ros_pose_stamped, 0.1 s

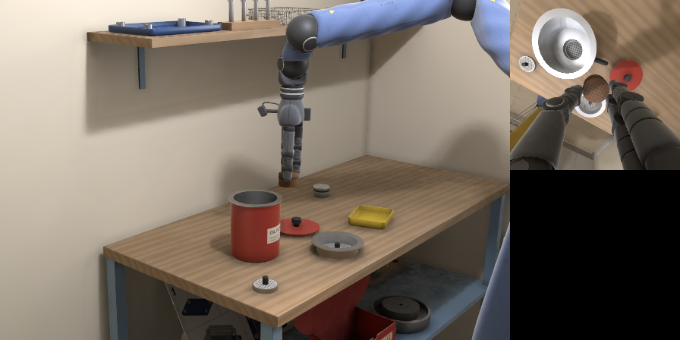R 807 -118 223, 0 2 -100, 53 -85 -1, 45, tips 0 -34 189, 15 35 192, -15 33 192. Base. Camera -292 1250 708, 64 -72 -27, -74 -67 1
pose: {position: {x: 0.8073, y: -0.1183, z: 0.2235}, orientation: {x: -0.961, y: -0.277, z: -0.002, w: 0.007}}
gripper: {position: 0.0452}
thumb: {thumb_x: 0.0000, thumb_y: -0.0339, thumb_z: 0.1890}
index: {index_x: 0.0152, index_y: 0.0351, index_z: 0.1918}
middle: {middle_x: -0.0152, middle_y: 0.0326, middle_z: 0.1919}
base: {forward: 0.0000, left: 0.0000, turn_left: 0.000}

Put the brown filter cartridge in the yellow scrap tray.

pose: {position: {x: 0.7944, y: -0.1690, z: 0.2157}, orientation: {x: -0.970, y: -0.243, z: 0.002, w: 0.006}}
gripper: {position: 0.0304}
thumb: {thumb_x: 0.0000, thumb_y: -0.0304, thumb_z: 0.1893}
index: {index_x: 0.0152, index_y: 0.0340, index_z: 0.1913}
middle: {middle_x: -0.0152, middle_y: 0.0293, middle_z: 0.1918}
